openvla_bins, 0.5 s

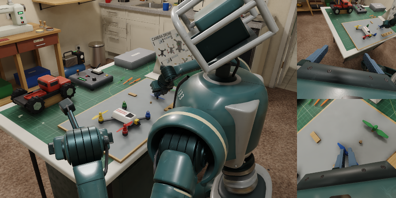R 48 -28 1353, -22 44 87, 93 -18 33, 11. L -171 110 634, -28 14 95, 94 -14 30, 110. Base. Camera 674, 1 -87 -48

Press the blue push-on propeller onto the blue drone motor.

123 117 124 128 125 127 0 128 128 128 128 128 128 255 128 128 128
